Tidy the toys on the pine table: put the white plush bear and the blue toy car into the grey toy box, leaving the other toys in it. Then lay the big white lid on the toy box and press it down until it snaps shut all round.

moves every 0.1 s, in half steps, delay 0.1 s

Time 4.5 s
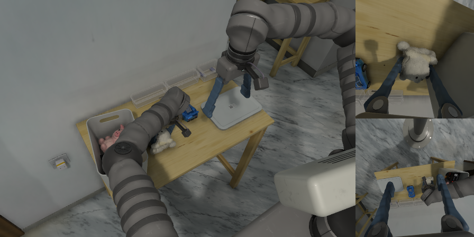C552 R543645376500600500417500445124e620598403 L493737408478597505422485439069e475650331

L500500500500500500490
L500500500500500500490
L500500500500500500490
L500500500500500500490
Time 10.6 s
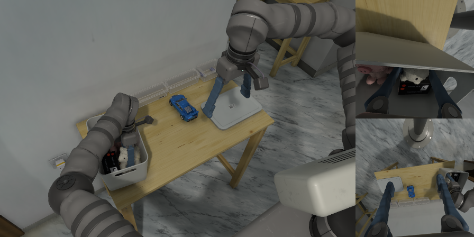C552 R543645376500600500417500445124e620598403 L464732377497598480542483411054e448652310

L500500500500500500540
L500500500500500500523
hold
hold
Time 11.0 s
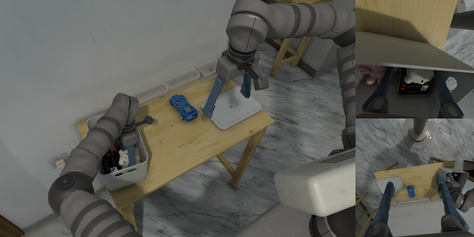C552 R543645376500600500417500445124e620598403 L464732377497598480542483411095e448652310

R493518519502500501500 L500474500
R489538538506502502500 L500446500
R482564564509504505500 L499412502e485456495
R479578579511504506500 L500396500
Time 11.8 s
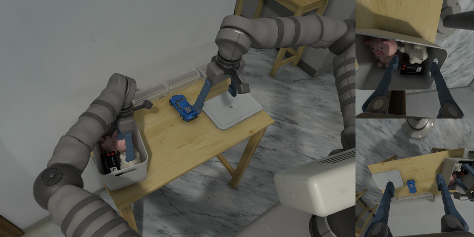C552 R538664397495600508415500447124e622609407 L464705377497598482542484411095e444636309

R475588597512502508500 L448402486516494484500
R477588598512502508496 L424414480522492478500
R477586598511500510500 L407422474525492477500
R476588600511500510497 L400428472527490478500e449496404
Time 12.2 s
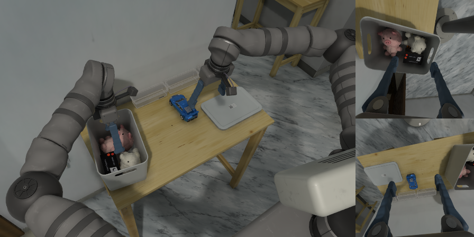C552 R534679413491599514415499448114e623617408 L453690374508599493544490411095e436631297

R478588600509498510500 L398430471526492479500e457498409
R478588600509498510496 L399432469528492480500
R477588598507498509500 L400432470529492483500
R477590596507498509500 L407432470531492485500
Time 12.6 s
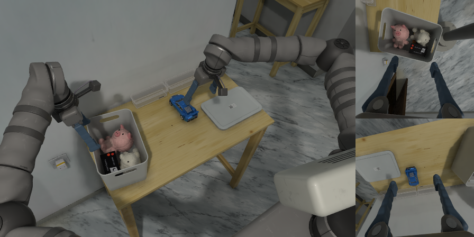C552 R530694430486597518415497447107e622626409 L436678369520597510548499412095e429630281

R478592594507498509500 L423442473527492488500
R477596591507498509500 L440456479523494493500
R476598583507498509500 L465474486
R476598574507498509500e472568497
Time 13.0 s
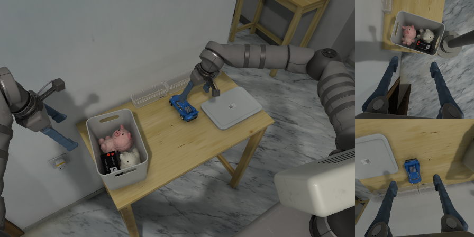C552 R526710445481596521416496446107e618636410 L425670365524594524551509414095e426630271

R478588556e474562495 L496496499
R482570538504498506500
R487542519
R493520508
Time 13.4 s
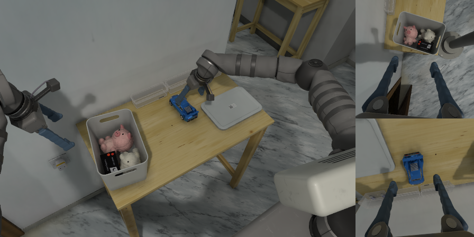C552 R523723452478595523417494445107e614645409 L424669365524594525551509415095e426630270

R499506504502500501500
hold
R500500500
hold
R497510501
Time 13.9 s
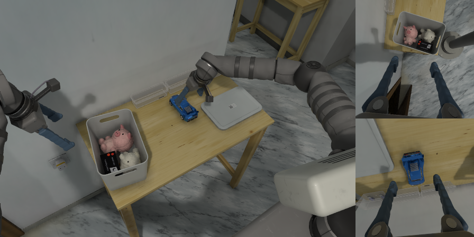C552 R523724453478595524417494445107e614645409 L424669365524594525551509415095e426630270

R493528508
R487548513
R484562516
R483570518
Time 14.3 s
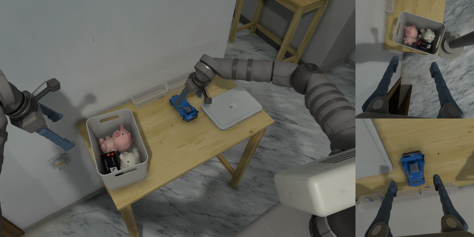C552 R521730454478595523417494445107e611649408 L424669365524594525551509415095e426630270

R483570518
R483566518
R485558514
R490542511502500501460
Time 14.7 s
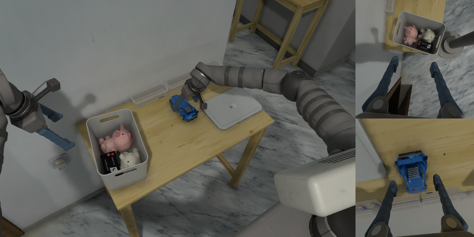C552 R519741457478595523417494445107e604655406 L424669365524594525551509415095e426630270

R495524507502500501460
R499506504502500501460
R499500502500500500460
R500498500500500500460
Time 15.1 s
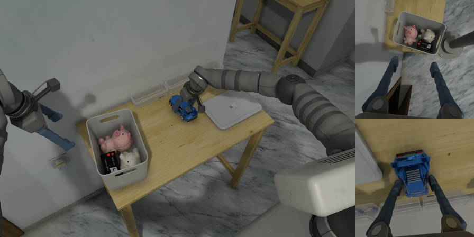C552 R518744458478595524417494445074e603657405 L424669365524594525551509415095e426630270

R500500500500500500490
R500500500500500500490
R500500500500500500490
hold
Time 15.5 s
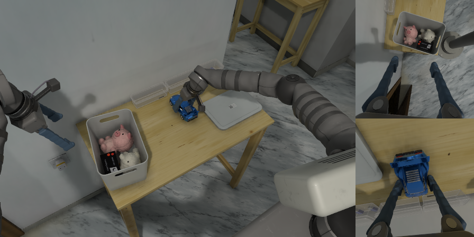C552 R518744458478595524417494445073e603657405 L424669365524594525551509415095e426630270

hold
hold
hold
hold
R500474500
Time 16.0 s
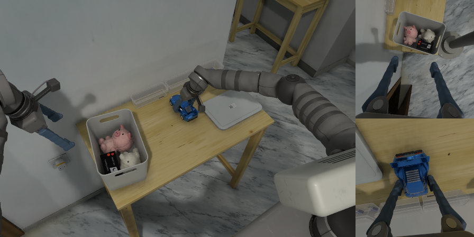C552 R518744458478595524417494445073e603657405 L424669365524594525551509415095e426630270

R498446499
R494410494500502500500
R487392483
R473390463500504500500
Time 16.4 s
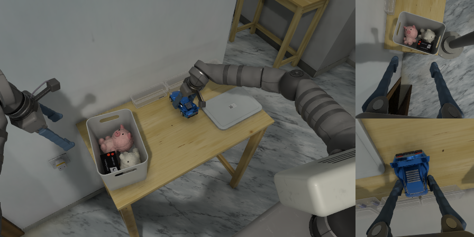C552 R517732457478594524416494445073e605650407 L424669365524594525551509415095e426630270

R456400444
R441416427501504498500e474458502
R431426419
R427434411502504501500
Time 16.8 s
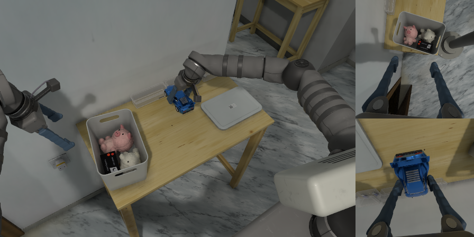C552 R509717447479594525415495447073e602642408 L424669365524594525551509415095e426630271

R423442410502504501500
R422448407502504501500
R419452409500504500500
R418454408500504500500
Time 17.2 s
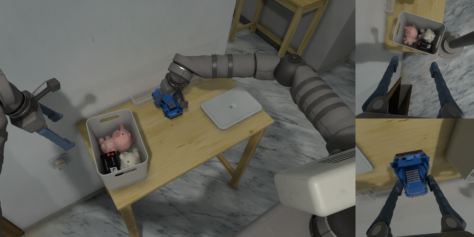C552 R496708432479594527414495449073e592637406 L424669365524594525551509415095e426630271

R418460408497506501500
R414462405497506501500e416484469
R414466407497506501500
R414468407499506502500
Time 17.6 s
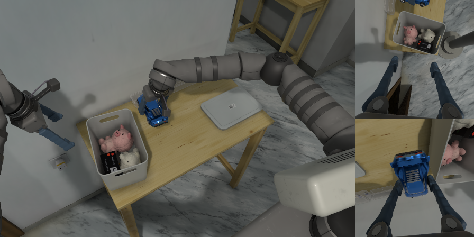C552 R481701416480594526412495452073e578633401 L424669365524594525551509415095e426630271

R412470406499508502500
R412474406499508502500
R412478406497508503500
R411482408497508503500
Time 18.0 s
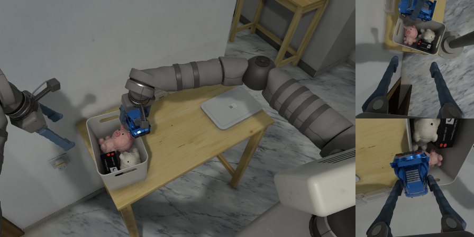C552 R467697400480594527410494456073e562630392 L424669365524594525551509415095e426630271

R416488414497510503500e414504426
R428498426499510504500
R446508443499508502500
R467508467
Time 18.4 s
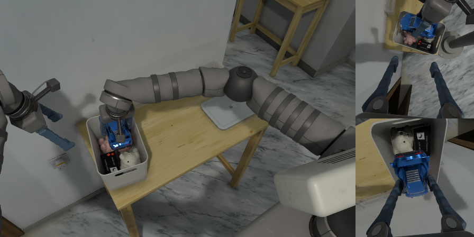C552 R454696387481594527408492462073e549631381 L424669365524594525551509415095e426630271

R484504484499502502500
hold
hold
hold
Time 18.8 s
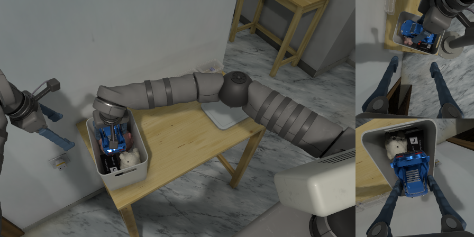C552 R452696385480594527408491462073e548631379 L424669365524594525551509415095e426630271

hold
R500526500
R502550501
R502572501
R501574503
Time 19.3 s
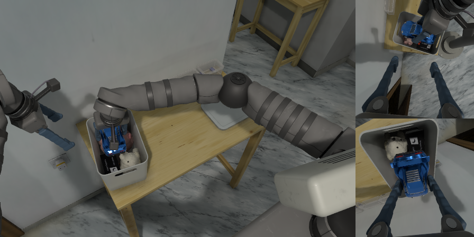C552 R452701385480594526408491462073e548635379 L424669365524594525551509415095e426630270

R502570501
R500562500500500500500
R500556500
R500548500500500500519
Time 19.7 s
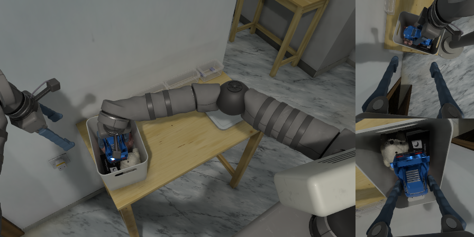C552 R452713385480594526408491463073e547642378 L424669365524594525551509415095e426630270

R500532500
hold
hold
hold
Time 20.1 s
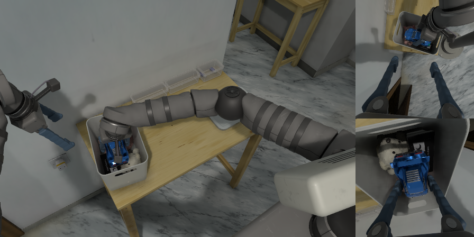C552 R452718386480594526408491463085e547644377 L424669365524594525551509415095e426630270

hold
hold
hold
R500472500
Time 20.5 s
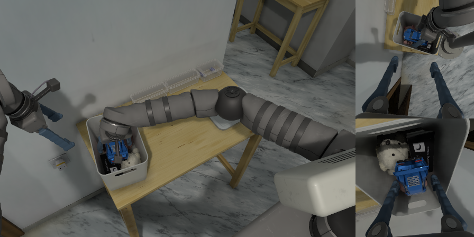C552 R452718385480594526408491462092e547644377 L424669365524594525551509415095e426630270

R500440500e502470507
R500404500
R502386501
R508380507496506499500
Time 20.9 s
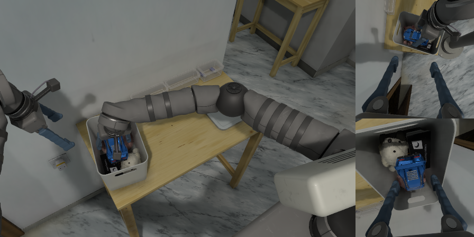C552 R452708385480594527408491462092e548637379 L424669365524594525551509415095e426630270

R521388518492514499500
R551420541484522499500
R579456565479528499494e565480563
R601488581477530498500e584502576
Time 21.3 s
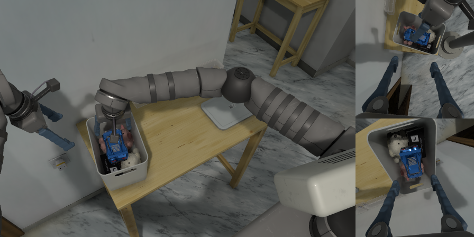C552 R457691389482596523405490471092e553627385 L424669365524594525551509415095e426630270

R610506587478530497490e595514575
R613516583480530497500e599518570
R615522584482528498496e600520564
R614524582482526498500e601522556
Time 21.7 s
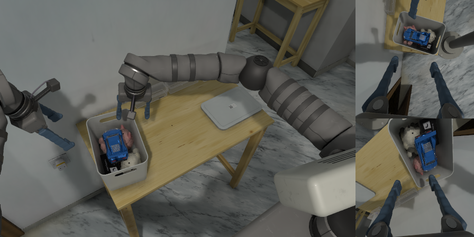C552 R475691403486598514401488489079e570630397 L424669365524594525551509415095e426630270

R614526580484524499497
R615528578484524497500
R616530576486524497496
R616530574486524497500
